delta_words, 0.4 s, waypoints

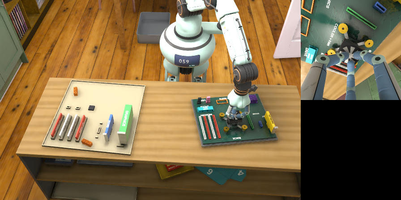R 340 1075 878, 0 100 -1, 8 -1 -100, 14, tips 0 -14 145, 13 8 145, -14 8 145. Base. Camera 1176, -3 74 67, 100 4 0

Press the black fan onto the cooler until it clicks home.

R down 1 tipaway 0 open 18t500488504i507504503m494504503
